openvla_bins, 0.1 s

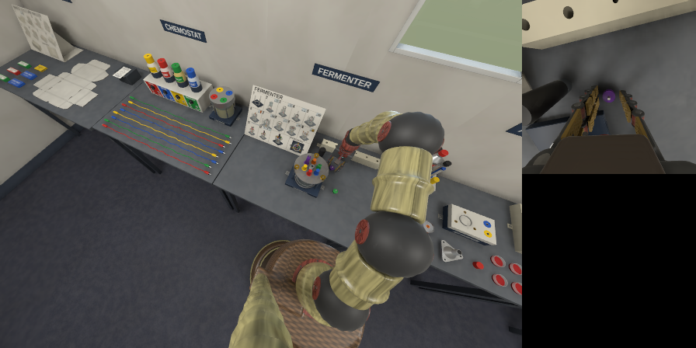R 416 -40 1032, -1 44 90, 81 52 -25, 44. Base. Camera 1722, 0 -44 -90

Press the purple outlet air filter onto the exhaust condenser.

128 128 128 128 128 128 20 128 128 128
